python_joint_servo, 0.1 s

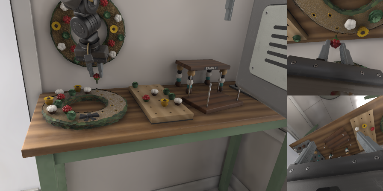R joints 144 -5 -131 104 -33 43 -159, 457 -14 334, 0 0 -100, 0 100 0, 110. L joints 95 47 -116 76 -46 0 111, 675 432 99, 41 -8 -91, 17 98 0, 27. Torso joints 741. Camera -120 323 328, 92 -10 -37, -8 -100 5
right.servo_j([2.521, -0.082, -2.290, 1.810, -0.571, 0.755, -2.781])
right.gripper.move(0.110)
left.servo_j([1.656, 0.828, -2.025, 1.320, -0.794, 0.003, 1.935])
left.gripper.move(0.027)
torso.move(0.741)

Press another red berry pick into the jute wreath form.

left.servo_j([1.656, 0.827, -2.025, 1.321, -0.795, 0.001, 1.936])
left.gripper.move(0.018)
